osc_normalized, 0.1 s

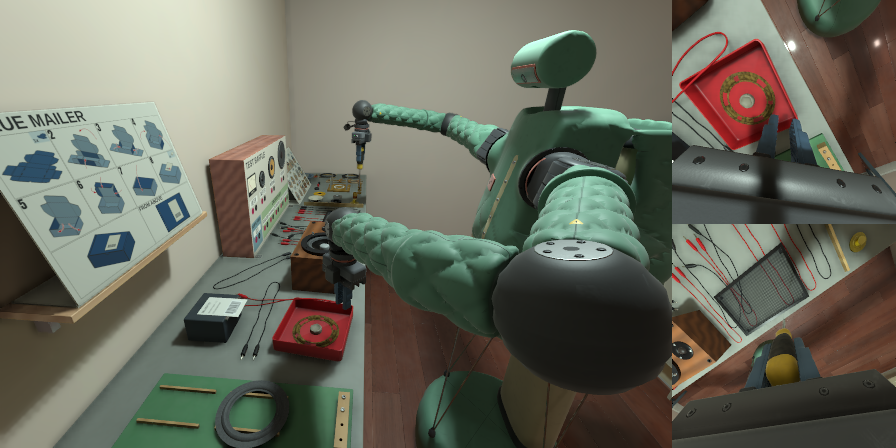R 590 -532 1138, 0 1 -100, -33 -94 -1, 29. L 567 293 943, 0 -1 -100, -74 67 0, 17. Base. Camera 495 952 1443, 13 -91 -40, -99 -14 1

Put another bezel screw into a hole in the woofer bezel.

[0.000, 0.000, 0.000, 0.000, 0.000, 0.000, 0.65, -0.021, 0.144, -0.035, 0.000, 0.000, 0.000, 0.68, 0.000, 0.000, 0.000]
